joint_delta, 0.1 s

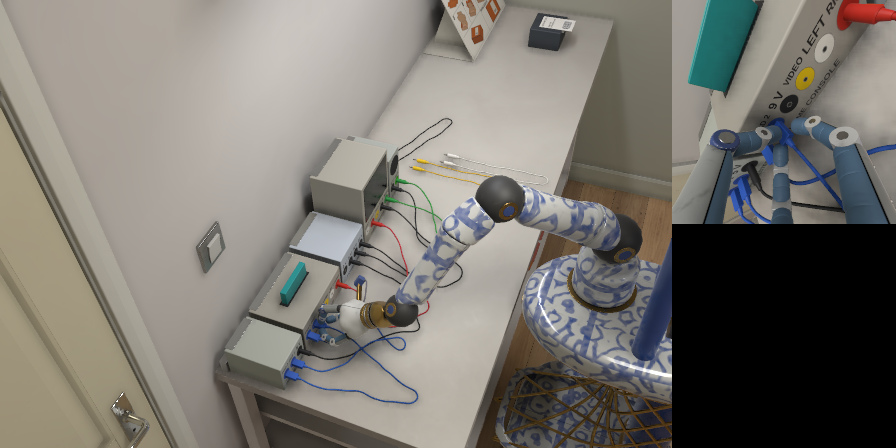R joints -33 51 11 93 73 -38 129, 643 331 873, 80 0 -60, -60 -1 -80, 17, tips 0 -11 143, 19 7 146, -17 5 145. Torso joints 513. Base. Camera 67 1230 2287, 35 -61 -71, -90 -43 -8

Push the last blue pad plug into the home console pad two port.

R469523482536371414652514t500490503i501504500m494509501 B500500500
